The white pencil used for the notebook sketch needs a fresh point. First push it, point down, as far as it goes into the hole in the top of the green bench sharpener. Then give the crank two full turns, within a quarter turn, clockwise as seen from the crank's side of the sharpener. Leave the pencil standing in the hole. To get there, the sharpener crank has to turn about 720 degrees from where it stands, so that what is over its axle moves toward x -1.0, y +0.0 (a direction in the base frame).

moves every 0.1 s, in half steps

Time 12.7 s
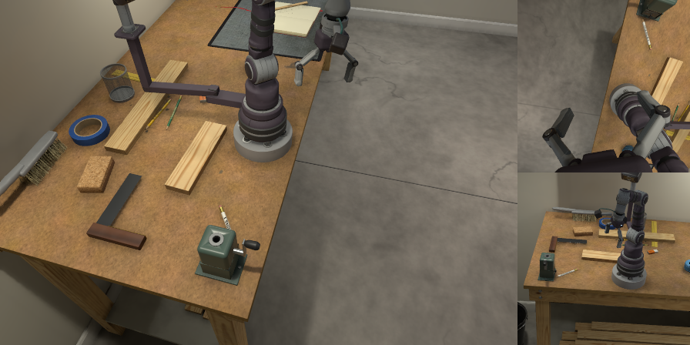C550 R529609397494599490402492480092e501577433

R500500500500500500460
R495506497500508497460
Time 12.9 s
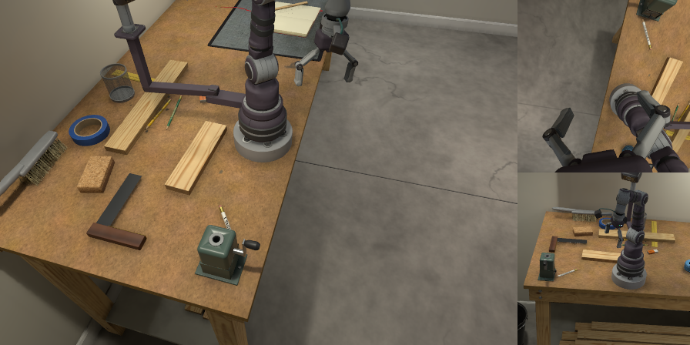C550 R529609397494599490402492480092e501577433

R486514493500520494460
R477524488501532492460
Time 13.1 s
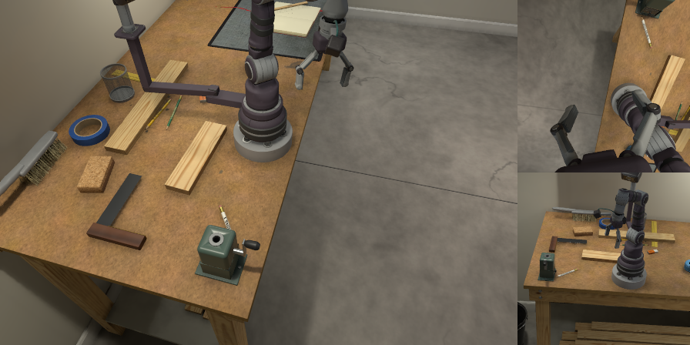C550 R528610396495599491401493485077e500577433

R470530486502540490460
R466534485502546487463
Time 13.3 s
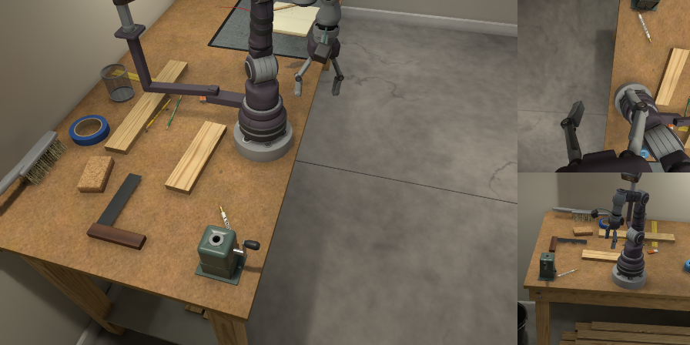C550 R525612395497600492400496496059e499577434

R464536483502548487500
R463536482502550487500
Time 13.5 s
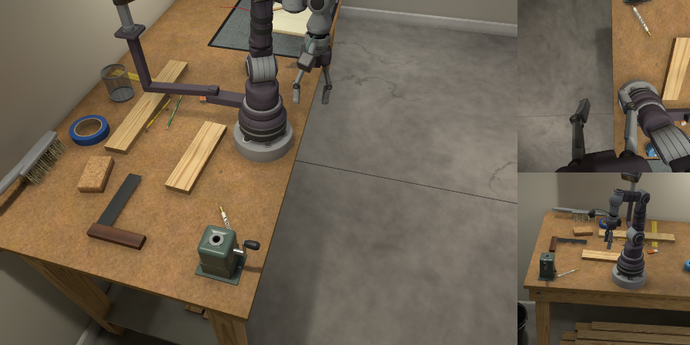C550 R522615394500600493400500510041e499577435

R463536482501548489500
R463536482501548489500
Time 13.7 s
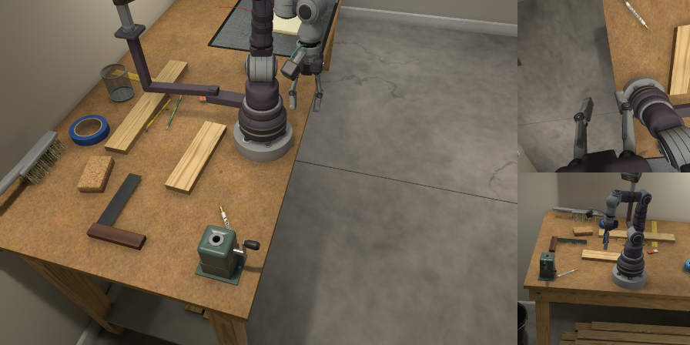C550 R520617393501600493402503520036e500577437

R464536483501548489500
R464536483502550487500
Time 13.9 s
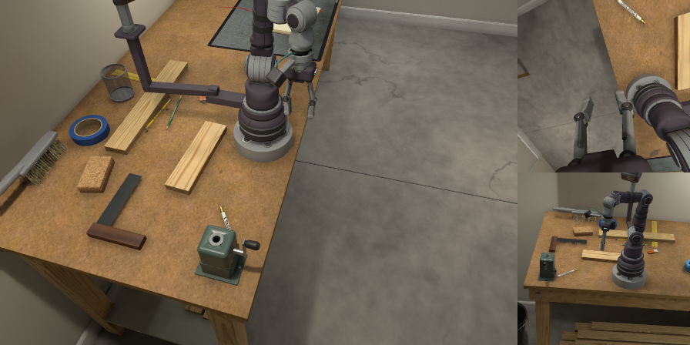C550 R517621391504600493407507536036e500577438

R464536483501550486500
R463536482501550486500
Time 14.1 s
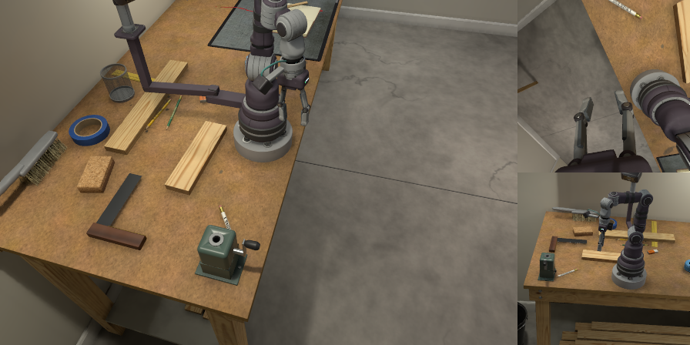C550 R515623390507600493411509546036e500577438

R463536482500550487500
R463536482501548489500
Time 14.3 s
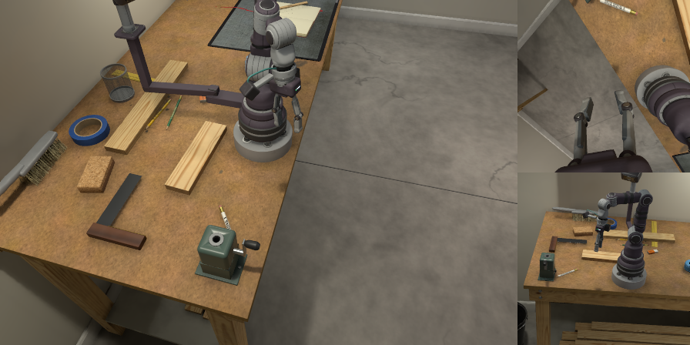C550 R511627388510599492421513560036e500577438

R464536483501548489500
R464536483502548487500
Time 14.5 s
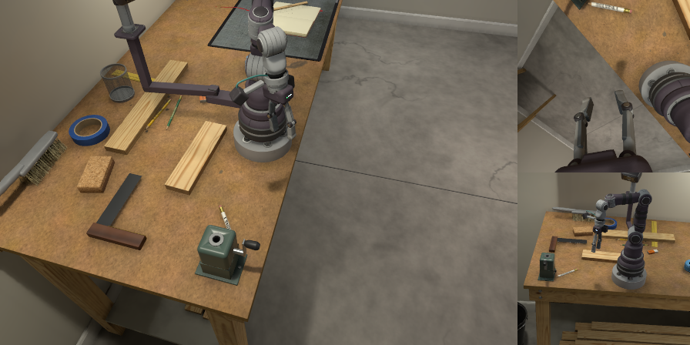C550 R508630387513599491430515570036e500577437

R464536483502550487500
R464536483502550487500
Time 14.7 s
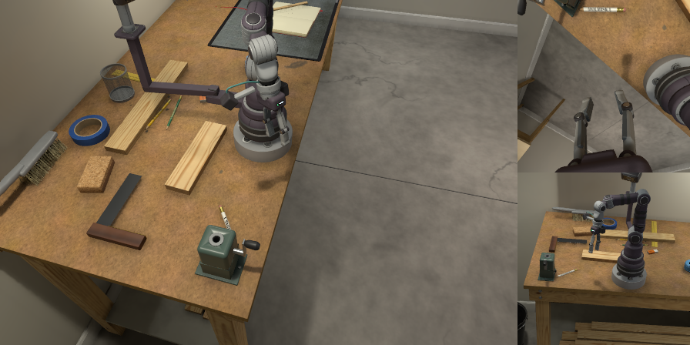C550 R505633385515598490441517579036e500577436

R464536483501550489500
R464536483501548489500
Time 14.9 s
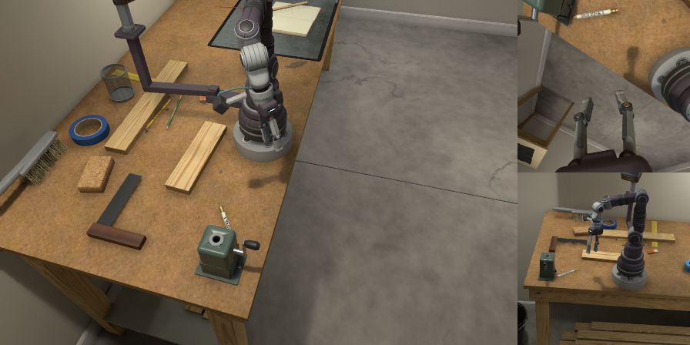C550 R503635384516598489450518585036e499577435

R464536483501548489500
R464536483502548487500
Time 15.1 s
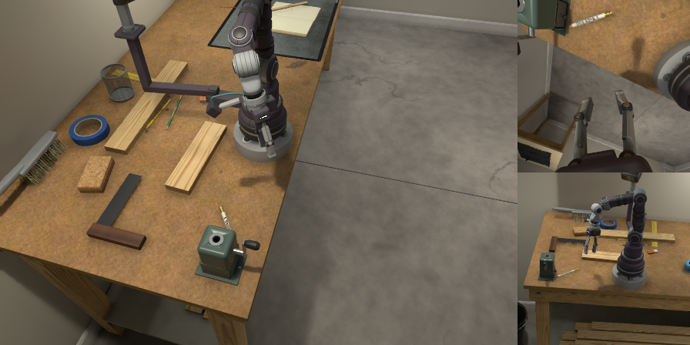C550 R500639382519597486465519592036e498577433

R464536483502550487500
R467536483502550487500
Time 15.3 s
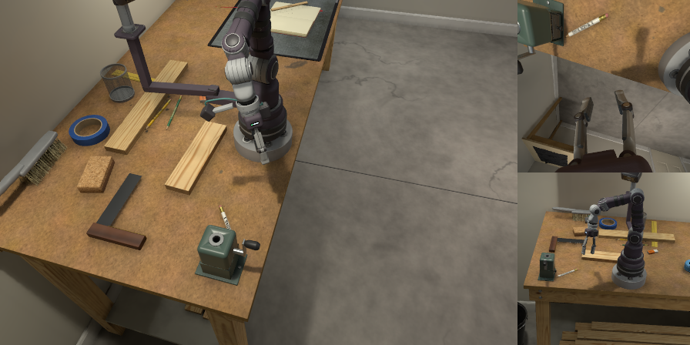C550 R497642381520597485479520596036e497577431

R467536483501550489500
R467536483501548489500
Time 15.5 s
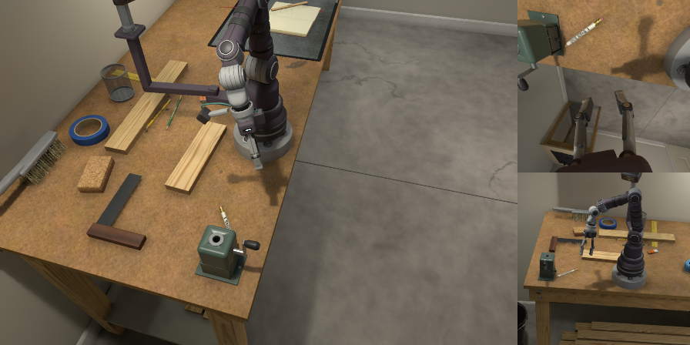C550 R495644380521596483490520598036e495577429

R464536483501548489500
R464536483501548486500
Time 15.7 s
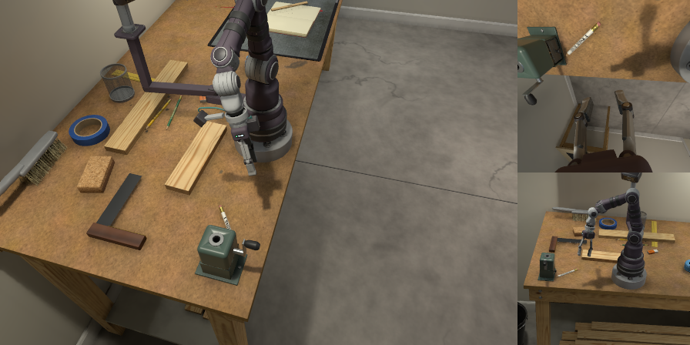C550 R491648378522595480507519598036e494578427

R466536485501550486500
R467536483502550487500
